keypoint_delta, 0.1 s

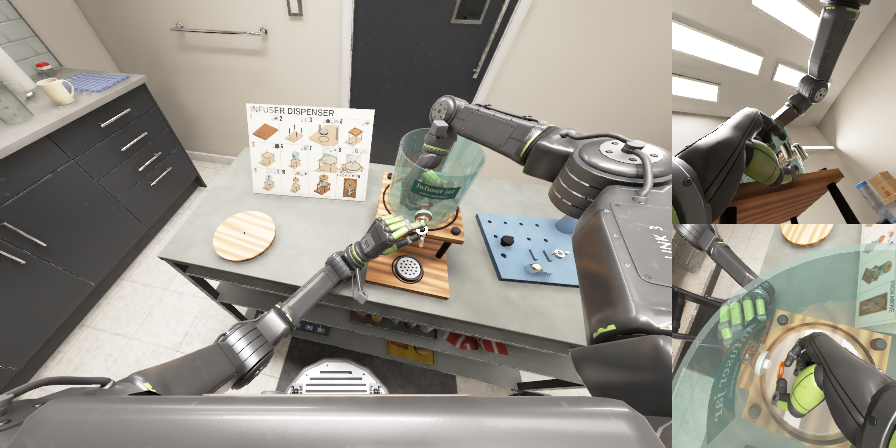R 229 428 385, 35 69 -63, -80 57 18, 10, tips 17 29 106, 18 64 108, 6 44 68, -10 41 60, -22 40 54. L 193 430 316, 96 -10 27, 7 99 12, 27, tips 15 -18 124, 15 -76 125, 6 -44 74, -10 -40 66, -21 -39 60. Base. Head 0 52. Camera 599, 0 78 62, 100 0 0

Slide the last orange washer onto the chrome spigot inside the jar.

R500500500497502501504497499t499501500i501497499m500500500r500500499l500500500 L500500500500494499500506501t500495500i500504500m500500500r500500500l500500500 B500500500 E500500
